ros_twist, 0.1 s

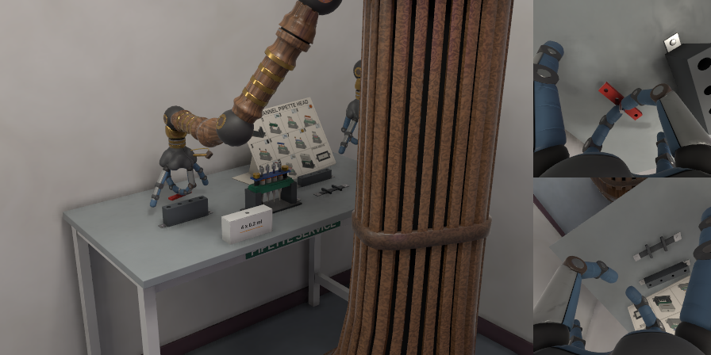R 534 -73 168, 0 0 -100, 77 64 0, 26, tips 0 -23 163, 146 0 157, 0 23 163, -146 0 158. L 533 612 44, 1 0 -100, -80 -60 -1, 4, tips 0 12 162, 127 0 171, 0 -12 163, -126 0 172. Base. Camera -1631 800 909, 91 -21 -35, -23 -97 -1

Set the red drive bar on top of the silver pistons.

right_twist: {linear: {x: -0.003, y: -0.003, z: 0.001}, angular: {x: 0.00, y: 0.00, z: 0.00}}
right_gripper: {position: 0.026}
right_thumb: {thumb_x: 0.000, thumb_y: 0.000, thumb_z: 0.000}
right_index: {index_x: 0.000, index_y: 0.000, index_z: 0.000}
right_middle: {middle_x: 0.000, middle_y: 0.000, middle_z: 0.000}
right_ring: {ring_x: 0.000, ring_y: 0.000, ring_z: 0.000}
left_twist: {linear: {x: -0.071, y: -0.185, z: 0.105}, angular: {x: 0.04, y: 0.06, z: -0.17}}
left_gripper: {position: 0.000}
left_thumb: {thumb_x: 0.000, thumb_y: 0.000, thumb_z: 0.000}
left_index: {index_x: -0.023, index_y: 0.000, index_z: 0.015}
left_middle: {middle_x: 0.000, middle_y: 0.000, middle_z: 0.000}
left_ring: {ring_x: 0.013, ring_y: 0.000, ring_z: 0.003}
cmd_vel: {linear: {x: 0.000, y: 0.000}, angular: {z: 0.00}}
